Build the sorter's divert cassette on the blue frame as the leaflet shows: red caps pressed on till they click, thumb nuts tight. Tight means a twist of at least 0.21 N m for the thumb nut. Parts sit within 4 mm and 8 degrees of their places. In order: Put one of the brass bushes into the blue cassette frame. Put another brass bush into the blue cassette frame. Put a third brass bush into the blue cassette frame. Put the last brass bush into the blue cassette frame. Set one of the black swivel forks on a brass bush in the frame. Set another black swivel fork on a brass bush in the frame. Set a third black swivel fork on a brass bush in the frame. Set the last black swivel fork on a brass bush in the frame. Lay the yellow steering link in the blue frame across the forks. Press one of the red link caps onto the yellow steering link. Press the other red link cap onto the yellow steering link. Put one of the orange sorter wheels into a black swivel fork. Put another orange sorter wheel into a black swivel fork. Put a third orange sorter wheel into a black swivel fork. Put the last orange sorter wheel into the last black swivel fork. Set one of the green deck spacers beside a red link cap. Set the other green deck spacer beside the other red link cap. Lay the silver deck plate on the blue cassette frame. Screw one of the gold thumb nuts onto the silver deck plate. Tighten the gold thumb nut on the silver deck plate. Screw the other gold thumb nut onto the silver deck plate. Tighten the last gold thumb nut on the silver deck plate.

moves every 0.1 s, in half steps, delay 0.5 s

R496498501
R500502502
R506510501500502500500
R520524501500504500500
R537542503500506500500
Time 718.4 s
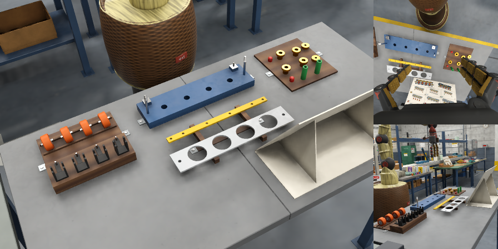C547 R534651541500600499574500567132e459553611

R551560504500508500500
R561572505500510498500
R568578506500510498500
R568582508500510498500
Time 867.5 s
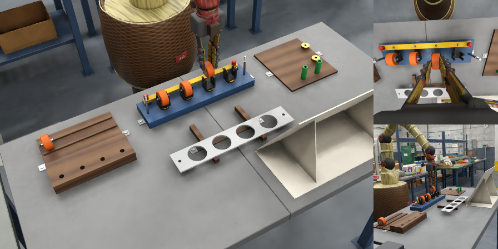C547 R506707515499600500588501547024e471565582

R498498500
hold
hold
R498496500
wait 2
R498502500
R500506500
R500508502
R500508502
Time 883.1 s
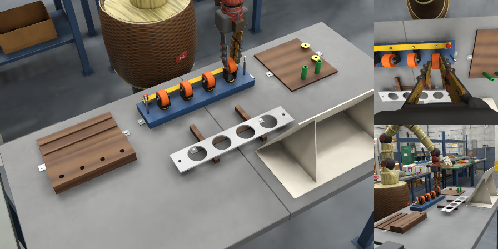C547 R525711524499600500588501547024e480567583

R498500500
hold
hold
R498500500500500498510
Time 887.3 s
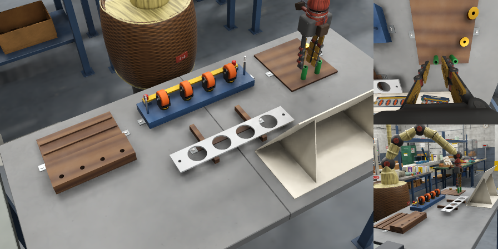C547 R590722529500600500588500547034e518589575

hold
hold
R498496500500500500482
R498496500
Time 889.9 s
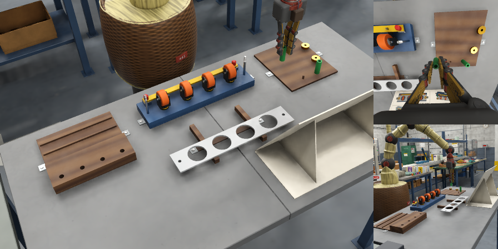C547 R564706530501600499588500547016e495571583

R458502502
R476512502
R490512501
R496506501
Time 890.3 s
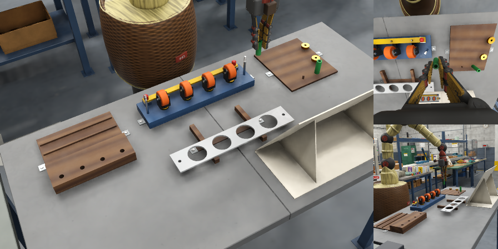C547 R547701531501600499588500547016e485566587

hold
hold
hold
hold
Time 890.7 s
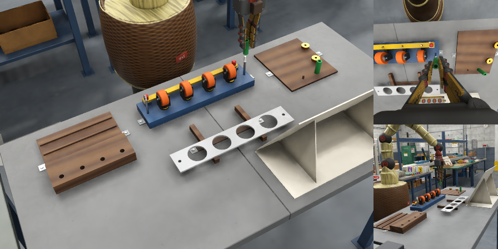C547 R539701532500600500588501547016e481565588

R498502498
R498508498
R498510498
R498508500
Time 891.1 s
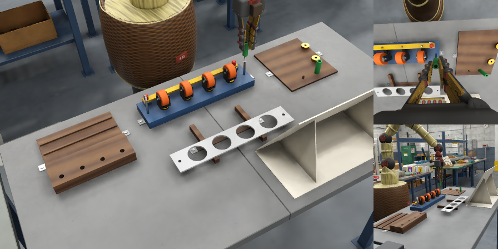C547 R539702532499600500588501547016e481565588

hold
R496500501
hold
hold
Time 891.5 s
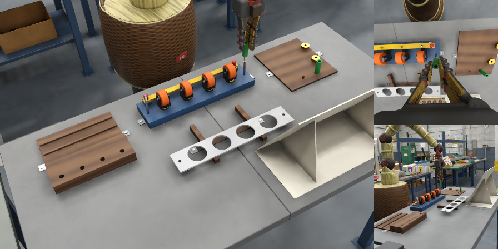C547 R539703531499600500588501547016e482566587

hold
R498508502
R498524502
R496548501
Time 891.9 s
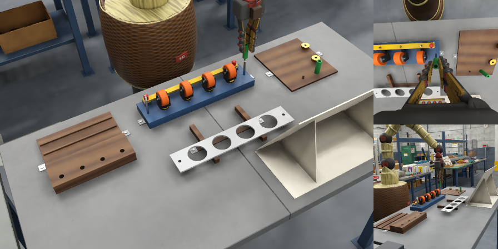C547 R539705531499600500588501547016e483566587

R498562498
R496564501
R496556501
R496538501
R496522501
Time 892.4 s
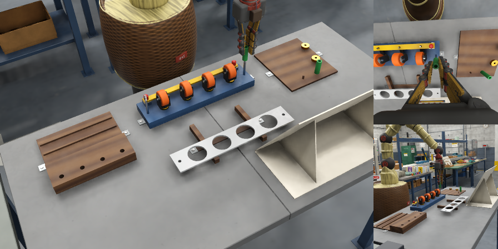C547 R539708532499600500588501547016e484567586

R496508501
hold
R498498500
hold
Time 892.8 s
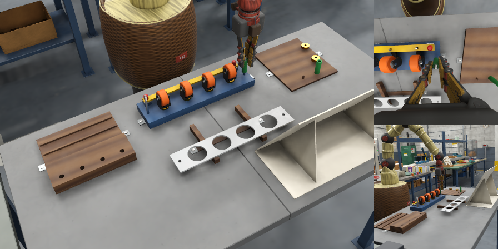C547 R539722531499600500588501547016e490573580

hold
R498498500500500500512
hold
hold
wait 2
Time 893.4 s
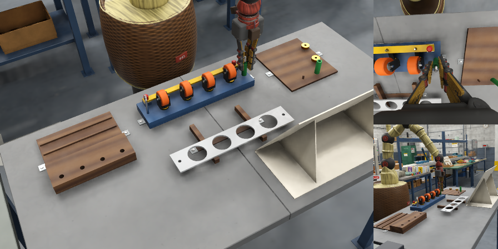C547 R539723531499600500588501547016e491574579

R496496501
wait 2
R498492500
R498482500
R498462500
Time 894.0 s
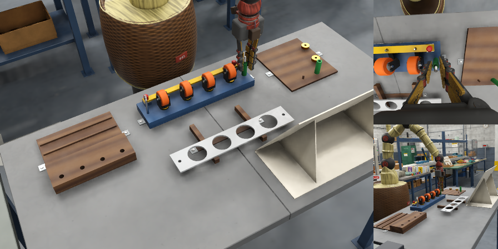C547 R539723531499600500588501547028e491574579

R498440500
R500428500
R506430501
R523448503
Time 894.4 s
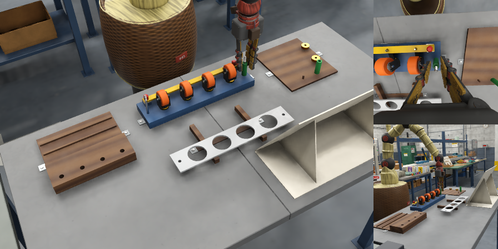C547 R539723531499600500588501547028e490573580

R545472501
R567494504
R588508505
R602514507
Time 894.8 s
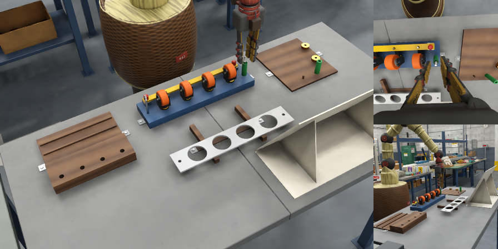C547 R539711531500600499588501547028e485568585

R608516508
R609516510
R608514508
R608514508
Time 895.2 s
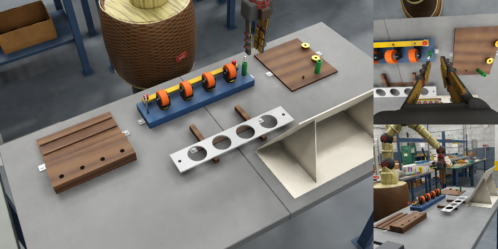C547 R550707532499600500588501547028e491570584

R608514508
R598514507
R586512505499500496500
R565514504
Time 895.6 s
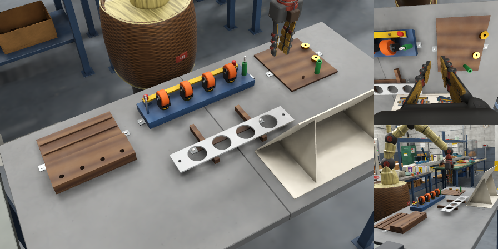C547 R569710534498600500588502547028e502576581

R547516503
R527520502
R510516500
R502510500
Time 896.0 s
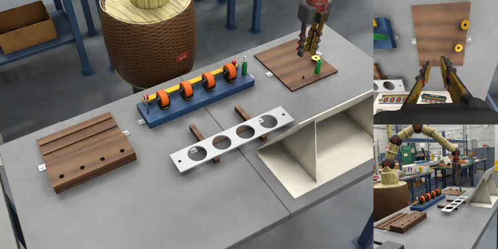C547 R594714535498600500588502547028e519587579

hold
R496498501
hold
hold
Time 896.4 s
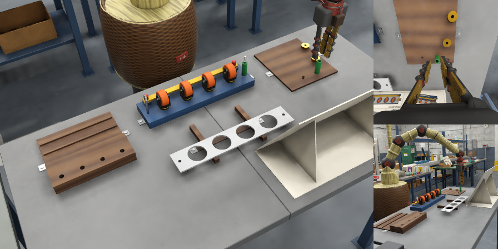C547 R603719536499600500588501547028e525592578

R498506500
R498516500
R496530501
R496534501
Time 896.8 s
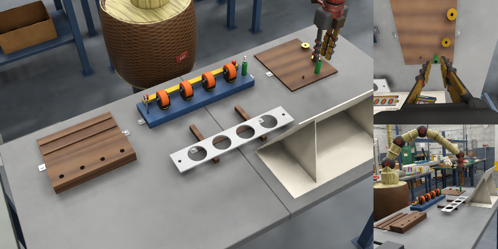C547 R603720536500600500588501547028e525593578

R496530501
R498516500
R496506501
hold
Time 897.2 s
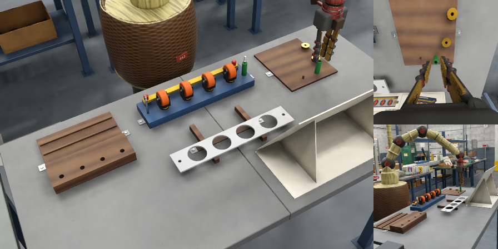C547 R603722536500600499588500547028e525593578

hold
hold
hold
R498496500500500500481
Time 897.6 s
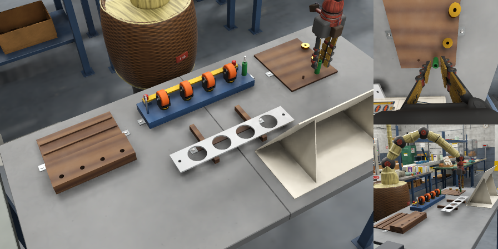C547 R604728536500600500588501547028e527597577

hold
hold
hold
hold
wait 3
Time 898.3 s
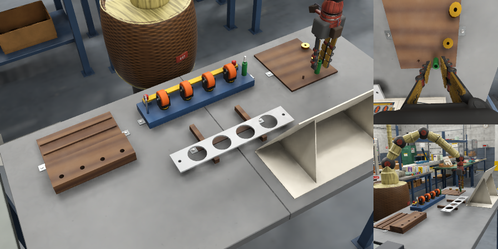C547 R603728536500600499588501547028e527597577

hold
R496496501500500500493
R496490501
R496480501
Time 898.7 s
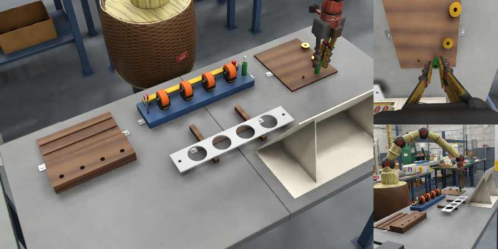C547 R603728536500600499588501547017e527597577

R491460497
R483438494
R462426488
R435434482
R409454473
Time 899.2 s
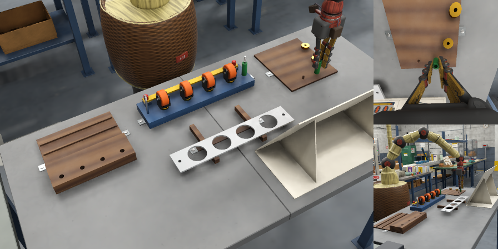C547 R603728536499600500588501547016e527597577

R396470467
R389480464
R387484464
R386482467
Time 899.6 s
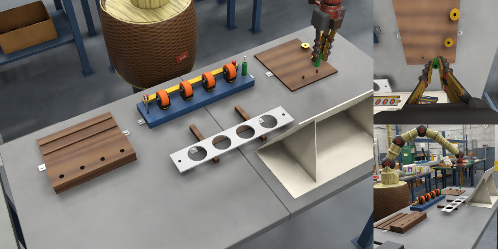C547 R599716534500600499588500547016e519587578

R388480466
R385482465
R387482464
R387482462
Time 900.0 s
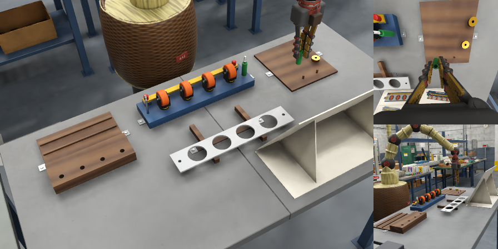C547 R578711528500600500588500547016e506579578

R387482464
R385482465
R385482465
R385482463
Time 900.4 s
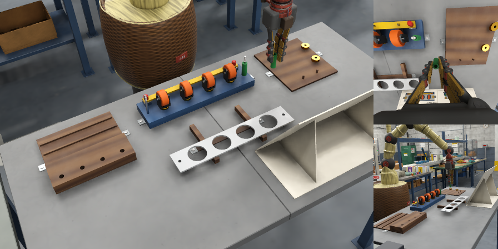C547 R555708521500600500588500547016e493572578

R387484462
R387486464
R387486464
R387488464
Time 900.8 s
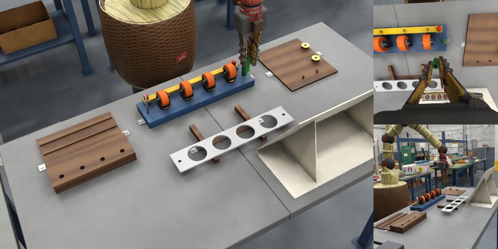C547 R536705514500600500588500547016e484569578

R387488462
R387490462
R385490465
R387490464
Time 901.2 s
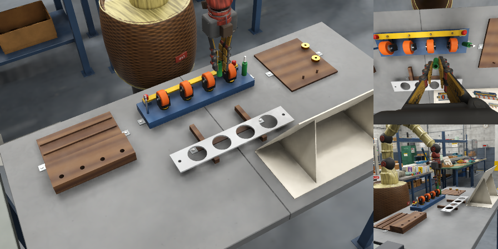C547 R510702506500600500588500547016e471566578

R392488466
R400490469
R413490473
R432496478
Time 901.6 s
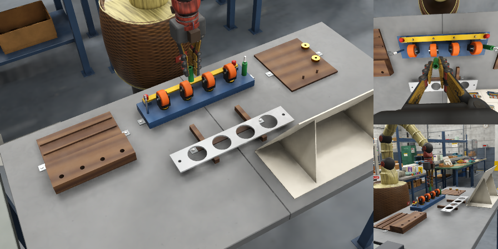C547 R487700498500600500588500547016e463565577

R449506483
R468514491
R485516496
R496510501
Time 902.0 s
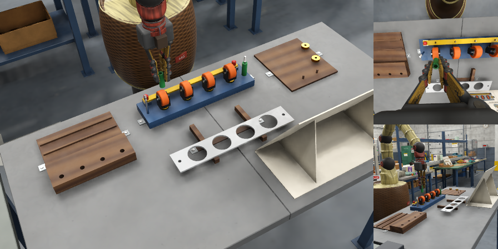C547 R468699492500600500588500547016e458565575

hold
hold
hold
hold
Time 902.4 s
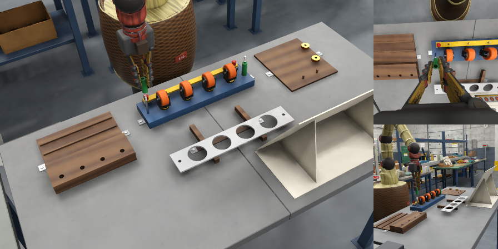C547 R456701488499600500588501547016e454567571

hold
R503496504
R503496506
hold
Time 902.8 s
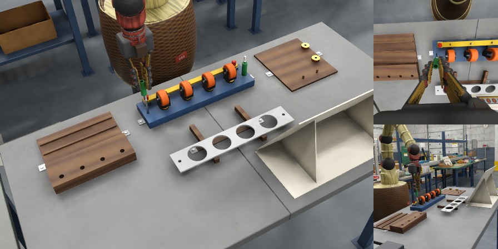C547 R456702488499600499588501547016e454567571

hold
hold
R500502502
R500508500
R500510502
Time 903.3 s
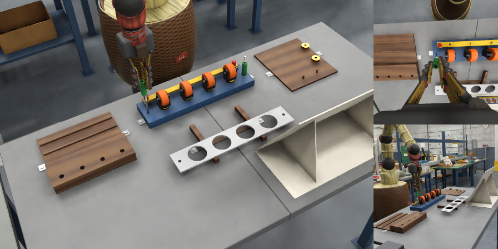C547 R456702488499600499588501547016e454567571

R500508502
hold
R501500504
hold
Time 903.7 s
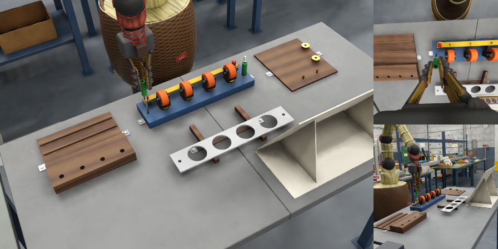C547 R457703488499600499588501547016e454568570

hold
R500508502
R502522502
R502546502
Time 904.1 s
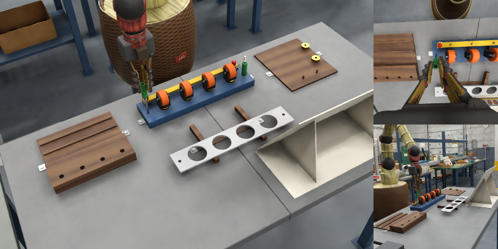C547 R457705488499600500588501547016e454568569

R500560502
R499566504
R499556504
R501538504
R500522502
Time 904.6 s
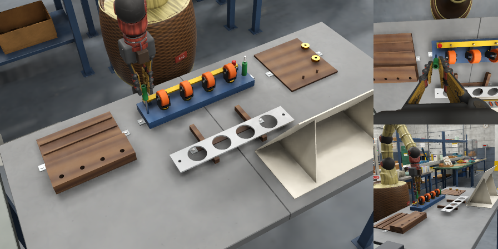C547 R457710488499600500588501547016e454570566

R500508502
hold
hold
R500496502500500500512
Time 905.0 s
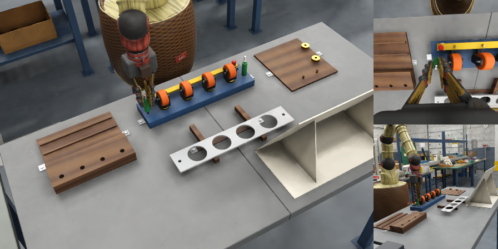C547 R457722488499600500588501547016e455575560

hold
hold
hold
hold
hold
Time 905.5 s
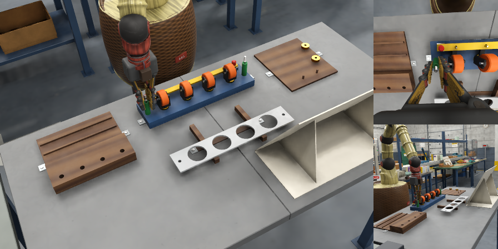C547 R457723488499600499588501547016e455576559

hold
R499488504
R499476504
R500456502
R500442502
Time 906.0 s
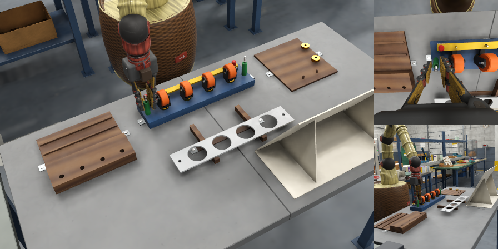C547 R457723488499600499588501547027e455576559

R500438502
R501448504
R500462502
R501476504
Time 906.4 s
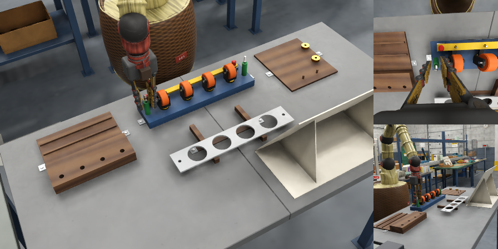C547 R457721488499600499588501547028e455574561

R500488502
hold
hold
R501496504
